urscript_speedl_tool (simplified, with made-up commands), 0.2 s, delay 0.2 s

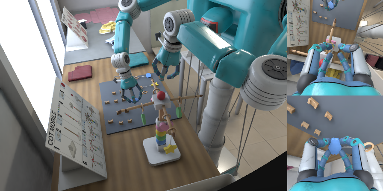R -86 671 819, 23 95 -22, 96 -19 19, 33, tips 0 -23 122, 23 0 122, 0 23 122, -25 0 122. L 51 416 643, -18 96 22, 34 -14 93, 24, tips 0 19 123, 18 0 123, 0 -19 123, -18 0 123. Base. Camera 771, -4 62 78, 100 6 0

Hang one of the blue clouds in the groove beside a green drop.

right: speedl(in_tool([0.046, 0.055, -0.044, -0.40, -0.30, 1.19]), a=5)
right: rq_move(218)
right: set_thumb([0.000, 0.000, 0.000])
right: set_index([0.000, 0.000, 0.000])
right: set_middle([0.000, 0.000, 0.000])
right: set_ring([0.000, 0.000, 0.000])
left: speedl(in_tool([0.046, 0.217, 0.134, -0.22, 0.30, -0.35]), a=5)
left: rq_move(206)
left: set_thumb([0.000, 0.000, 0.000])
left: set_index([0.000, 0.000, 0.000])
left: set_middle([0.000, 0.000, 0.000])
left: set_ring([0.000, 0.000, 0.000])
set_base([0.000, 0.000, 0.00])
